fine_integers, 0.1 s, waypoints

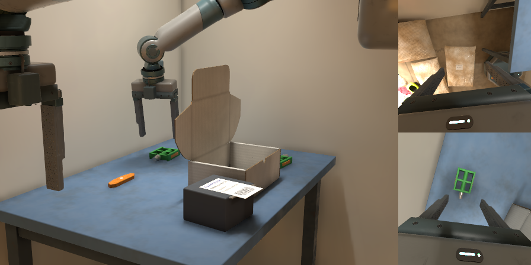R 741 -198 94, 1 -16 -99, -98 -18 2, 99. L 446 586 200, 0 0 -100, 0 -100 0, 128. Base. Camera -26 968 412, 46 -86 -22, -88 -47 0
74110,-19847,9416,23202,-19328,1699,9900,44590,58606,20033,31394,-3,-31,12800,0,0,0

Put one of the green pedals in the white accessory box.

75673,-23427,7896,22282,-20296,1904,9900,44546,58629,20022,31404,-1,-19,12800,-23,-20,3
